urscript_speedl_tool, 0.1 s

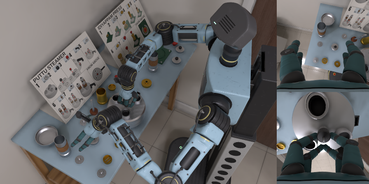R -50 1137 820, 0 100 0, 69 0 72, 25, tips 18 -18 130, 19 23 131, -19 6 130, -19 -3 130. L -224 1011 576, -55 82 17, 30 0 95, 112, tips 19 66 131, 19 -66 131, -19 -66 131, -19 66 131. Base. Camera 2022, 0 79 62, 100 0 0

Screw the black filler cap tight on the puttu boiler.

speedl(in_tool([0.004, -0.026, -0.001, -0.02, -0.01, 1.39]), a=5) # right
rq_move(230) # right
set_thumb([-0.002, -0.011, 0.000]) # right
set_index([0.000, 0.021, 0.010]) # right
set_middle([0.000, 0.021, 0.010]) # right
set_ring([0.000, -0.021, 0.011]) # right
speedl(in_tool([0.000, 0.000, 0.000, 0.00, 0.00, 0.00]), a=5) # left
rq_move(0) # left
set_thumb([0.000, 0.000, 0.000]) # left
set_index([0.000, 0.000, 0.000]) # left
set_middle([0.000, 0.000, 0.000]) # left
set_ring([0.000, 0.000, 0.000]) # left
set_base([0.000, 0.000, 0.00])
